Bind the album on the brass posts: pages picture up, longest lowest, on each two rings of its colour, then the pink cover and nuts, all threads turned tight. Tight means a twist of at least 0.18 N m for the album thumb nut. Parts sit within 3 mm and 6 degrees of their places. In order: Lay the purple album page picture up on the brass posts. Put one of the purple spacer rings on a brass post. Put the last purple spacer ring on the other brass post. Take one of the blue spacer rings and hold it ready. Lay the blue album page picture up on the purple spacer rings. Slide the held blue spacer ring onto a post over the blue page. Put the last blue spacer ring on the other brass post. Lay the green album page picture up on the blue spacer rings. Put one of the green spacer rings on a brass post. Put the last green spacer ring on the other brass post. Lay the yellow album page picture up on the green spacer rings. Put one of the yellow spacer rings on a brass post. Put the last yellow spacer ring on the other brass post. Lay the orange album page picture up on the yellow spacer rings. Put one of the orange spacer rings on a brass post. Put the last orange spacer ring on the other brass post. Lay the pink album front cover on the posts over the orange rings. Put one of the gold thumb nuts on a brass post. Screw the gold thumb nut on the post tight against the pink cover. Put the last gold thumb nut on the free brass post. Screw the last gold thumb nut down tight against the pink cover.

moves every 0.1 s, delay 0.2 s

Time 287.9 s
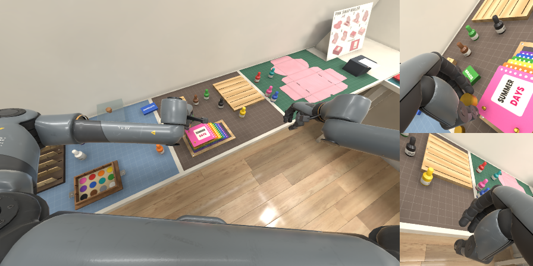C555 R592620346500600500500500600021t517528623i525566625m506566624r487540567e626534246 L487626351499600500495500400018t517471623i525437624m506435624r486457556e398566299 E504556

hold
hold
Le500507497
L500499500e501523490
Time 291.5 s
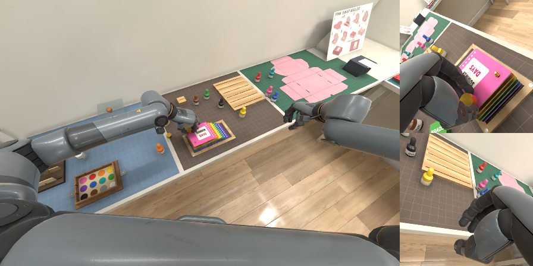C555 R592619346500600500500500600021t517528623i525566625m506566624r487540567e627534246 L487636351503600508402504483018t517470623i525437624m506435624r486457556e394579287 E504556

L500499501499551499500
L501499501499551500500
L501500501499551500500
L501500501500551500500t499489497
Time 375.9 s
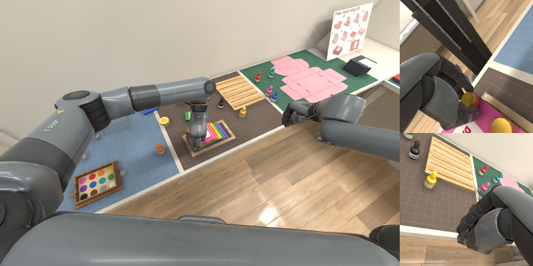C555 R589619346500600500499500600000t516541623i524552625m506550624r487541561e627535247 L495636337500600496497504600022t518472623i525433624m506434624r487458557e429567314 E504556

Li500499500
Lt500503500m500498500r500501503
L499500500500499500500i500499500m500499500r500501505
L499500500500489500500t499502500m500499500r500502506
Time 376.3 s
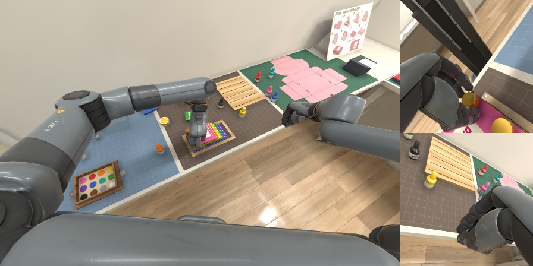C555 R589619346500600500499500600000t516541623i524552625m506550624r487541561e627535247 L495636337500600496497504600029t517475623i526430624m506430625r487458557e429567315 E504556

L499500500500476500500t499502500r500501506
L498500499500463500500
L498500499500454500500t500501500r500500503e459501483
L499500499501449500500
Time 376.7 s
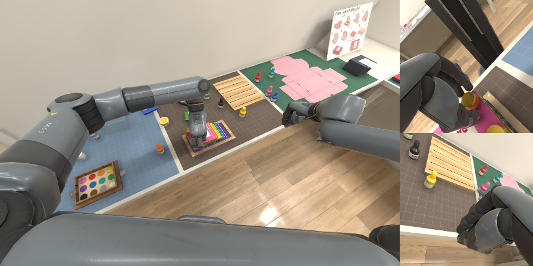C555 R588619346500600500499500600000t516541623i524552625m506550624r487541561e626535247 L495636337501600497473504596032t517477623i526429624m506429625r487460564e425568313 E504556

L499499499501447500500
L499500499500447499500
L499500499500447499500e462492473
L499500499501450500500
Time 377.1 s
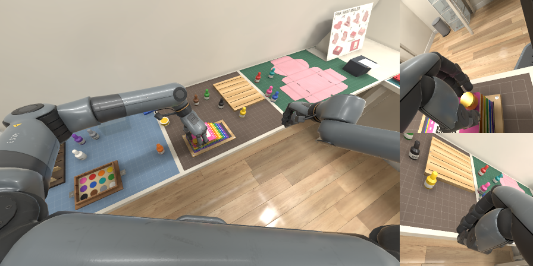C555 R589619346500600500499500600000t516541623i524552625m506550624r487541561e627535247 L494636337502600498414502551032t517478623i526429624m506429625r487460566e407568304 E504556

L500500498501455499500
L502500497501457499500
L502500498500457499500
L502500498501456499500
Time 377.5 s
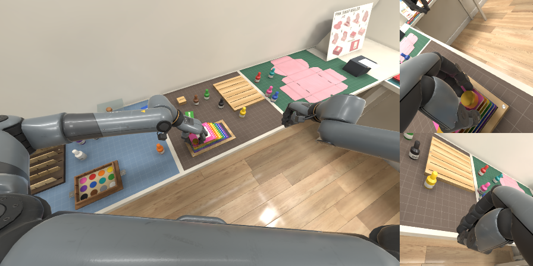C555 R589619346500600500499500600000t516541623i524552625m506550624r487541561e627535247 L493636337502600500401502483032t517478623i526429624m506429625r487460566e394566294 E504556

L501500499501453500500
L501499500501449500500
L501499500502447500500
L502499500502447501500t500498500i500501500m500502500
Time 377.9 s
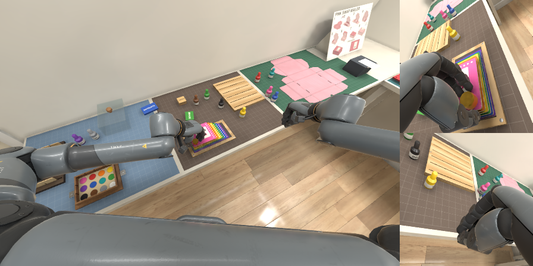C555 R589619346500600500499500600000t516541623i524552625m506550624r487541561e627535247 L494637337502600501427502432032t517478623i526429624m506429625r487460566e392581283 E504556

L501500500501454501500t500493500i499507500m500508500
L501501499501464501500t500494500i499506500m500505500
L501501499501479501500t500496499i500502499m500502499r500500499
L500501499500493501500t501492498i500503499m500503498r500500497
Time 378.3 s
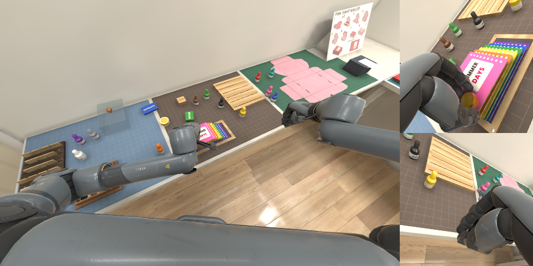C555 R589619346500600500499500600000t516541623i524552625m506550624r487541561e626535247 L494636337501600503498503400024t517474623i525433625m506433625r487460566e407600277 E504556

Lt501488497i500505499m500505498
L500500500500502501500t501490498r500500497
L500500500500512500500i500506499m500505499r500500497e486490503
L499500500500525500500t501490498r500500497
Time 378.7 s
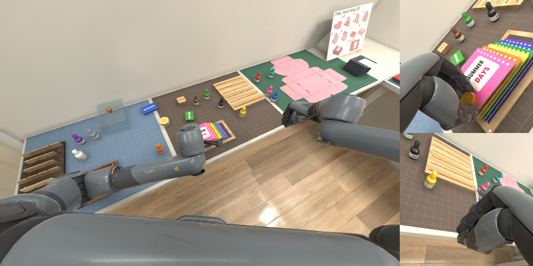C555 R589619346500600500499500600000t516541623i524552625m506550624r487541561e627535247 L494637336500600503510503401019t517470623i525434624m506435624r487460564e413604277 E504556

L499500501500539500500i500506499r500500497
L499500501500548500500t500491498m500504499r500500497
L499500500499552499500t500490497
L499501500499552499500r500499498e472448519
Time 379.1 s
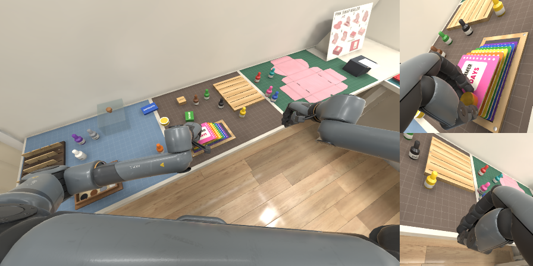C555 R589619346500600500499500600000t516541623i524552625m506550624r487541561e627535247 L494637337500600504467503406018t517470623i525435624m506436624r487460560e403597278 E504556

L500501500499549499500
L500500501499545500500r500499499
L499500501499543500500
L499500501499542500500t501490497r500499499
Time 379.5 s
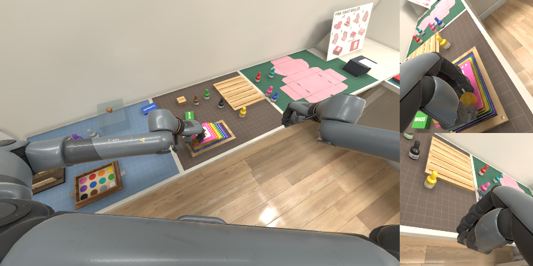C555 R589619346500600500499500600000t516541623i524552625m506550624r487541561e627535247 L494637337502600502412503452018t516470623i525435625m506435624r487459557e392577285 E504556

L500500502499542500500e518485525
L501500501499545500500
L501500501499550499500
L502500500499553500500
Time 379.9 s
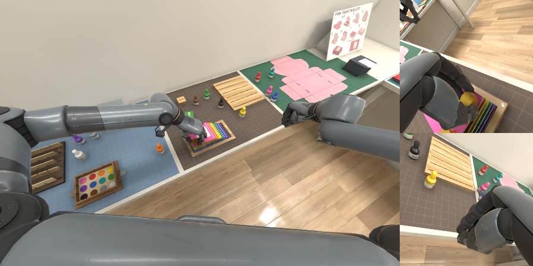C555 R589620346500600500499500600000t516541623i524552625m506550624r487541561e627535247 L494637338503600500401503513018t517470623i525435625m506436624r487458557e395563297 E504556

L502500500499554500500
L502500500499553500500e547503525
L502500500500552501500
L502499500500546501500
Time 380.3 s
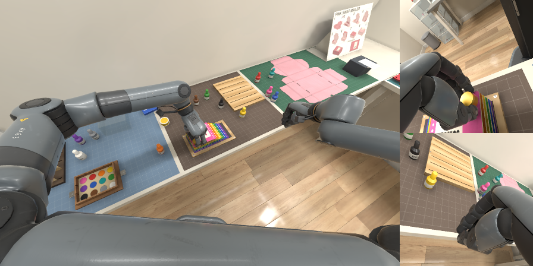C555 R589620346500600500499500600000t516541623i524552625m506550624r487541561e627535247 L494637337503600497438504578018t517470623i525435625m506436624r487458556e411567307 E504556

L501499499500537501500t500492498i500505498m500503499r500499500
L501499499500522501500t500497499i500502499m500501499
Lt500501500i500499500m500499500r500501500
Li500499500r500501500
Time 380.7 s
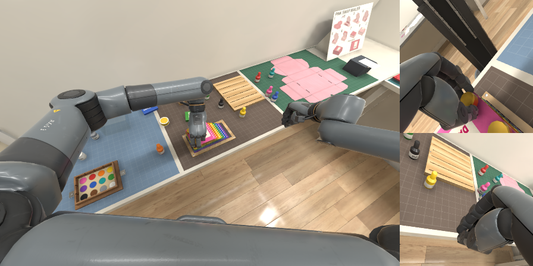C555 R589620346500600500499500600000t516541623i524552625m506550624r487541561e627535247 L495636337501600496489504599018t517470623i525435625m506436624r486458556e427567314 E504556

Lt500501500i500498500m500498500
L500499500t500502500i500498500m500497500
Lt500504500i500495500m500495500r500500501
Lt499505500r500501505
